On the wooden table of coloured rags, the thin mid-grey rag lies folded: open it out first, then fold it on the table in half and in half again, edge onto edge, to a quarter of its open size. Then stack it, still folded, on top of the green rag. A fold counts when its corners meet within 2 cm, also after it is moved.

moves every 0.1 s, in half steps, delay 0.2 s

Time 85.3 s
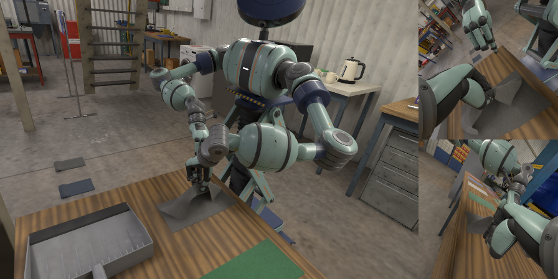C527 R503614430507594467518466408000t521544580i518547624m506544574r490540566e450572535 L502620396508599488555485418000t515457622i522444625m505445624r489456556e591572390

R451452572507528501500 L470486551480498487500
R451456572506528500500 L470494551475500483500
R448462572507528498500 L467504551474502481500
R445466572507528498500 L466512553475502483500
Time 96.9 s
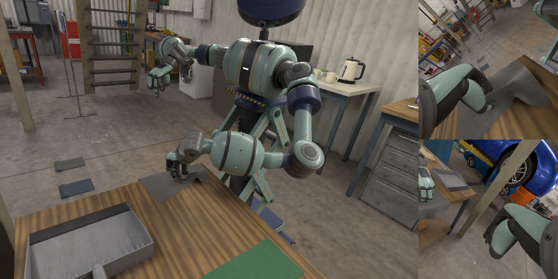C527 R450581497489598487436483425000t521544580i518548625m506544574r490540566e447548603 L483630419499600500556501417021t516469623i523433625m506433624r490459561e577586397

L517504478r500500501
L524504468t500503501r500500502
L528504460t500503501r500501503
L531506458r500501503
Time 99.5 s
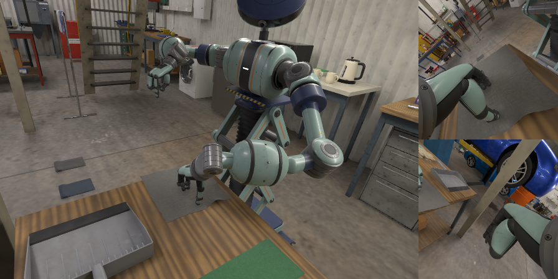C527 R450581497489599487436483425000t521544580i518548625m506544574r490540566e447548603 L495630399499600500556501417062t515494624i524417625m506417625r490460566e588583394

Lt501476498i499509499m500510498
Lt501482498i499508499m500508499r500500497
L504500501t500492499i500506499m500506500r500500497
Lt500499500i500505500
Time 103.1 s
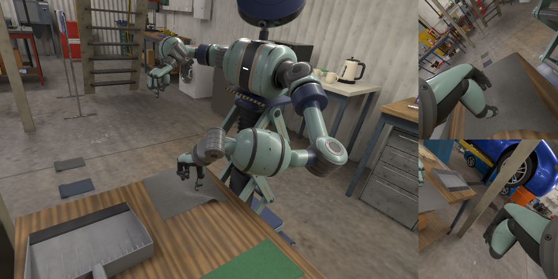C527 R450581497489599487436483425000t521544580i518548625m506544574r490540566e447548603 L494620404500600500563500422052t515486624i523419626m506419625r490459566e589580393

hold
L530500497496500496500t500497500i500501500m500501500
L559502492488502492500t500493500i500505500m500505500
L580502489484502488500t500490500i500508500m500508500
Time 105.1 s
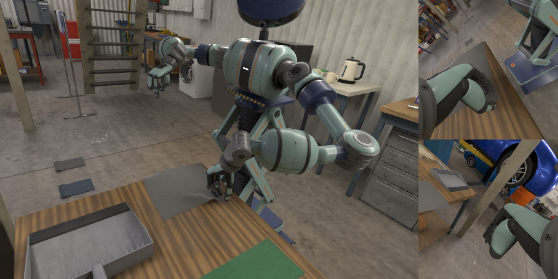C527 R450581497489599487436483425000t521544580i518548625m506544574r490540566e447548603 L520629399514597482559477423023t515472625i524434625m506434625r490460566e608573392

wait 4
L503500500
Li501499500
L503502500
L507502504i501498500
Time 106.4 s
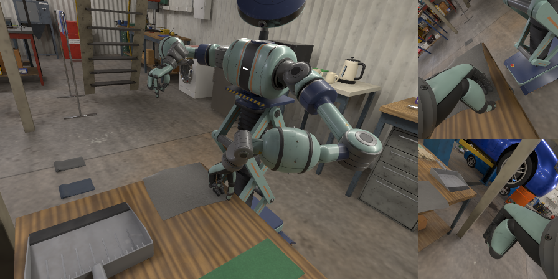C527 R450581497489599487436483425000t521544580i518548625m506544574r490540566e447548603 L522629401514597481559477423023t515472625i524435625m506434625r490460566e610572393

L515504511i500496501
hold
hold
Li501495502
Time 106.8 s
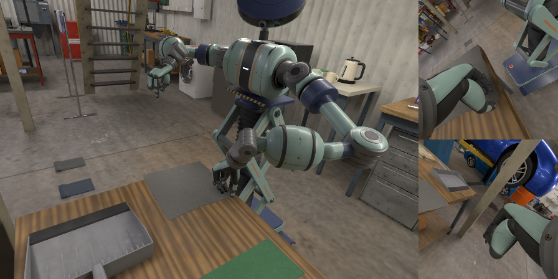C527 R450581497489599487436483425000t521544580i518548625m506544574r490540566e447548603 L525629404514597481559477423023t515472625i523435625m506434625r490460566e613571393

hold
L502504507
L499506513i501494501
L499506513i501493501
hold
Li502491502
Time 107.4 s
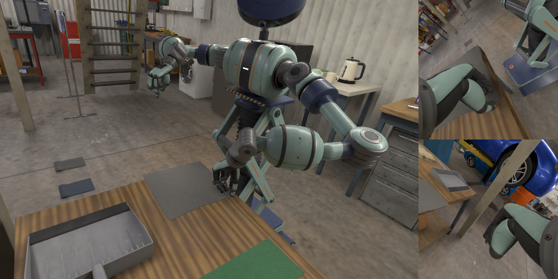C527 R450581497489599487436483425000t521544580i518548625m506544574r490540566e447548603 L525629405514597482559477423022t515472625i523437625m506434625r490460566e613571393

hold
L503504503i502491502
L502488507t500504500i501487501m500496500
L498468511t500507500i501482500m500493500
L481458526496500499500t500510500i500486499m500490500
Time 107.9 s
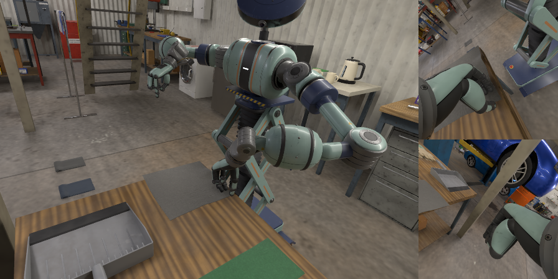C527 R450581497489599487436483425000t521544580i518548625m506544574r490540566e447548603 L525629406514597481559477423023t515472625i524435625m506434625r490460566e612571393

L463460547491502495500t500511500i499494499m500489500
L445474563485504489500t500510500i499498500m500490500
L431490573480504487500
L424498577478504485500
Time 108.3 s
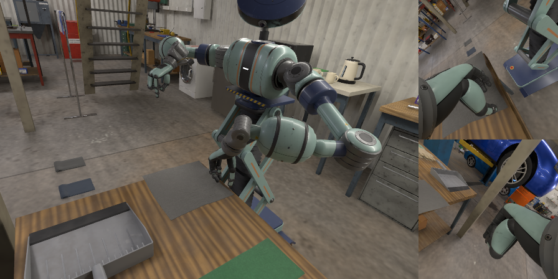C527 R450581497489599487436483425000t521544580i518548625m506544574r490540566e447548603 L521621411516596479558473423046t515482625i524417625m506424625r490460566e606573392

L424500577478504485500
L427500577478504485500
L427500580480506487500e352500547
L427502580480506487500e359476548
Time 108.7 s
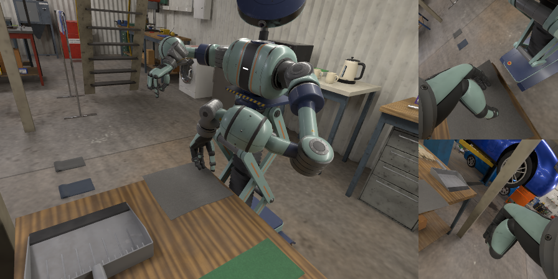C527 R449581497489599487436483425000t521544580i518548625m506544574r490540566e447548603 L504620427526589463551455427056t515488625i524417626m506418625r490460566e576581395

L426504579478506485500e364458555
L441530562478504485500e388472560
L460564547478500488500
L489572515484500491500
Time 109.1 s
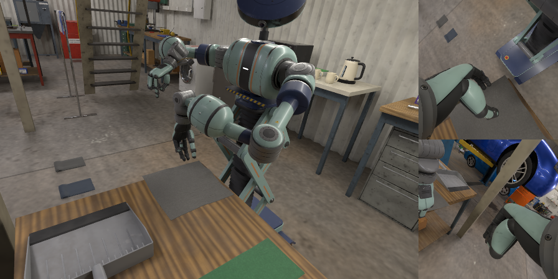C527 R450581497489599487436483425000t521544580i518548625m506544574r490540566e447548603 L488621443534578447542438434056t515488625i524417626m506418625r490460566e546577405

L513558482490502493500
L527536465494500497500
L528512463
L520500478
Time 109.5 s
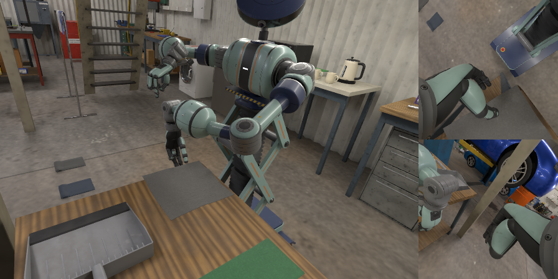C527 R449581497489599487436483425000t521544580i518548625m506544574r490540566e447548603 L484634446540567437536426443056t515488625i524417626m506418625r490460566e537580413

L510498492
hold
hold
L500490500t500497500m500501500
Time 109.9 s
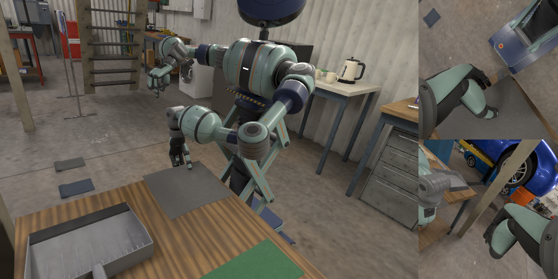C527 R450581497489599487436483425000t521544580i518548625m506544574r490540566e447548603 L488635441540567437536425444056t515488625i524417626m506418625r490460566e542580410

L499482501t500494500i500504500m500504500
L497480503t500491500i500507500m500507500
L499482504t500489500i500510500m500510500
L500482506t500490500i500511500m500511500
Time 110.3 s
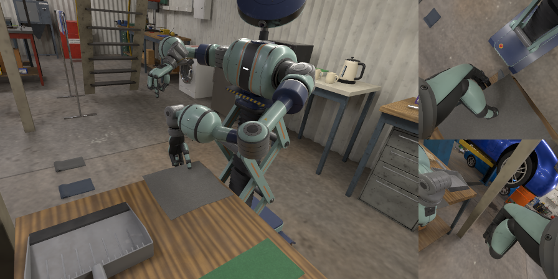C527 R450581497489599487436483425000t521544580i518548625m506544574r490540566e447548603 L487634440540567437536425444052t515486625i524418626m506419625r490460566e541579410

L500482506t500496500i500506500m500505500
L500484506t500497500i500506500m500505500e487484502
L500484506t501491498i499506499m500504499r500500499e486478501
L502484504t500499500i500502500m500501500r499500500e489480501
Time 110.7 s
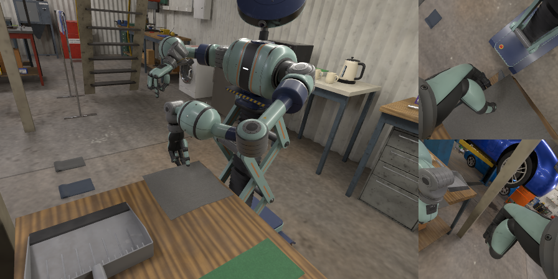C527 R450581497489599487436483425000t521544580i518548625m506544574r490540566e447548603 L487630441540567437536426444030t515475625i524430626m506430625r490460566e540578410

L503486503m500501500r500500501e492484500
L504488498r500500501e496488499
L507490495e499494499
L506494497e497496500
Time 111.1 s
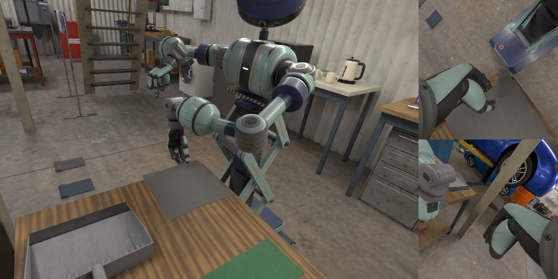C527 R449581497489599487436483425000t521544580i518548625m506544574r490540566e447548603 L486627442540567437536425444024t515472624i524433625m506432625r490460566e539573409

hold
hold
hold
Lt500495500i500504500m500503501
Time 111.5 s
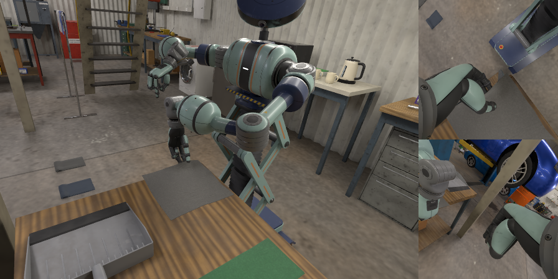C527 R450581497489599487436483425000t521544580i518548625m506544574r490540566e447548603 L487626441540567437536425444026t515474625i524433626m506433625r490460567e539572408

Lt500493500i500506500m500504501
Li500506500m500505500
Lt500494500i500506500m500506500
Lt500495500i500506500m500506500
Lt500495500i500506500m500506500
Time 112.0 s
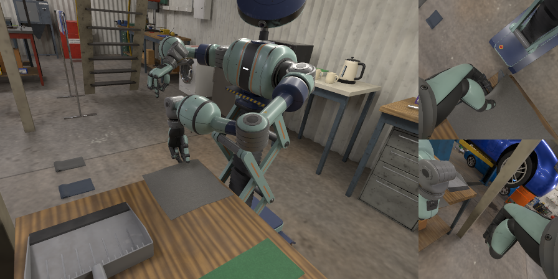C527 R450581497489599487436483425000t521544580i518548625m506544574r490540566e447548603 L487626441540567437536425444016t515468625i524438626m506437626r490460567e539572408

Lt500495499i500507499m500506499
Lt500495499i500507499m500506499
Lt500495500i500506500m500506500
Li500505500m500505500
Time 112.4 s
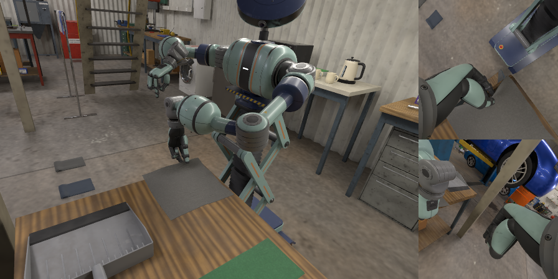C527 R450581497489599487436483425000t521544580i518548625m506544574r490540566e447548603 L487626441540567437536425444003t515463625i524445626m506444626r490460567e539572408

Lt500494500i499506499m500506500
Lt500493498i498505498m499504498r500500499
Lt500487495i498507497m499507496r500500498
Lt501481493i497510496m499510494r500500497
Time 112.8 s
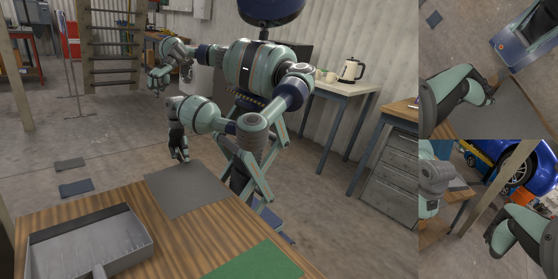C527 R450581497489599487436483425000t521544580i518548625m506544574r490540566e447548603 L487626441540567437536425444000t516463626i525448626m507447627r490460567e539572408

L504492498506500503500t501480493m499511495r500500497
L507480495513500506500t501480493r500500497
L508468494516500509500r500500497
L510464492519500512500r500500497
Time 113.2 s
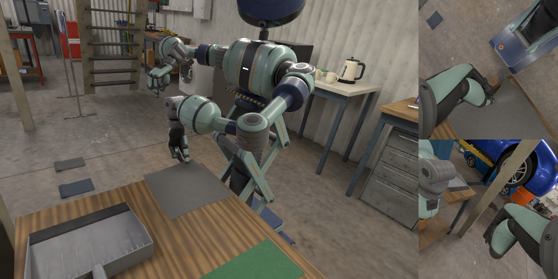C527 R449581497489599487436483425000t521544580i518548625m506544574r490540566e447548603 L487626441539568438536427443000t516462625i525449626m507448626r490460564e540572407

L510470492516500512500m499509495r500500497
L506484497r500499497
Lr500499497
hold
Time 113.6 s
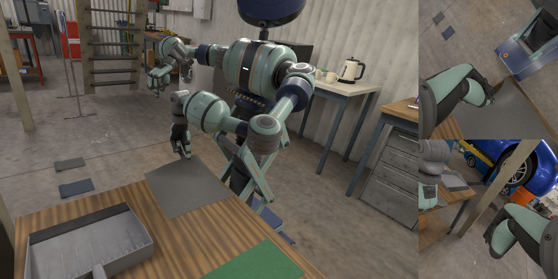C527 R450581497489599487436483425000t521544580i518548625m506544574r490540566e447548603 L488620439533578448542438434000t515463626i525449626m506449627r490460560e547570402

Lr500499498
hold
L503498500503500500500r500499499
L509492490512500505500r500499499
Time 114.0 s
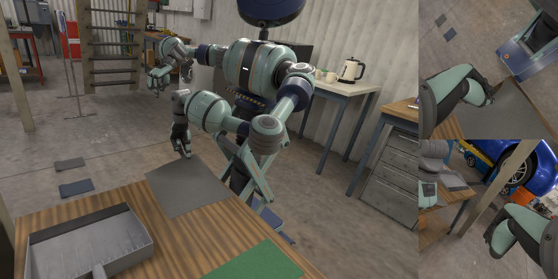C527 R449581497489599487436483425000t521544580i518548625m506544574r490540566e447548603 L488619439533579448542438434000t515462626i525449626m506449626r490459557e548570401

L517482478522500515500
L524476471528500517500
L525476466529500518500
L528476460529498518500
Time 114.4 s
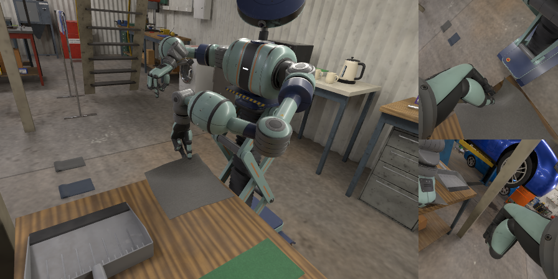C527 R449581497489599487436483425000t521544580i518548625m506544574r490540566e447548603 L489618437529585455545447428000t515463626i525449626m506449626r490457556e554571398

L533476455529500518500
L539480446529500518500
L540488441529500518500
L544502437528500517500
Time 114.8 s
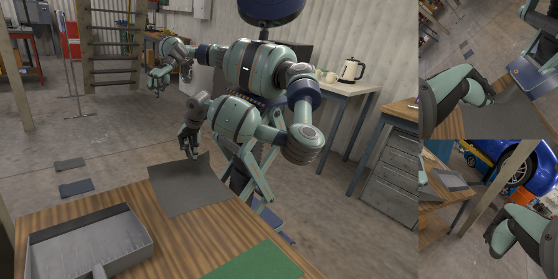C527 R450581497489599487436483425000t521544580i518548625m506544574r490540566e447548603 L495613428516596476551471419000t515463626i525449626m506449626r490457555e573571391

L548516433526500516500
L542520439522500515500
L534520450518500513500
L521512471512500508500
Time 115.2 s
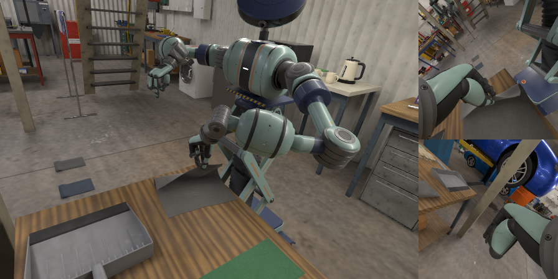C527 R450581497489599487436483425000t521544580i518548625m506544574r490540566e447548603 L503613415503600497554496416000t515463626i525449626m506449626r490457555e595571390

L508504491
hold
hold
hold
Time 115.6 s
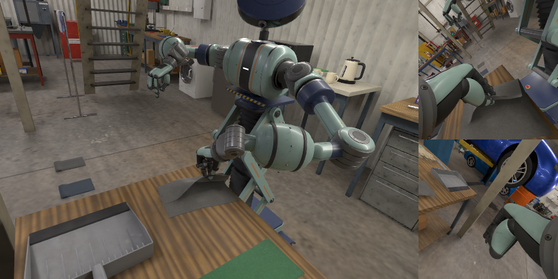C527 R450581497489599487436483425000t521544580i518548625m506544574r490540566e447548603 L508616408496600507554507416000t515463626i525449626m506449626r490457555e602571391

hold
hold
hold
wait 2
L504500498
